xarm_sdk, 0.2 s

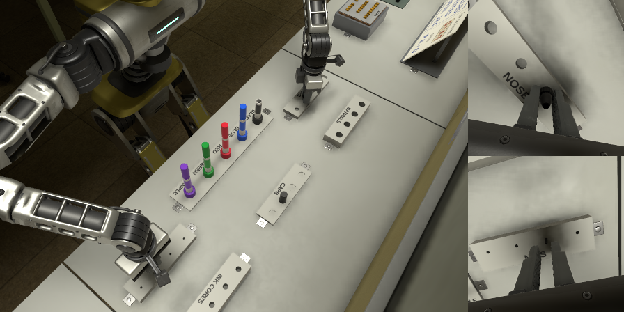R 369 -398 64, 0 0 -100, -1 -100 0, 16. L 374 301 29, 0 0 -100, 63 -77 0, 18. Base. Camera 667 -479 906, -33 43 -84, 80 60 0
right.set_servo_cartesian([369.0, -398.4, 64.0, 180.0, -0.2, -0.8])
right.set_gripper_position(122)
left.set_servo_cartesian([374.3, 300.8, 29.0, -180.0, 0.0, 39.3])
left.set_gripper_position(139)
base.move(0.0, 0.0, 0.0)

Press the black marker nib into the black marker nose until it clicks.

left.set_servo_cartesian([374.3, 300.8, 31.0, -180.0, 0.0, 39.3])
left.set_gripper_position(113)
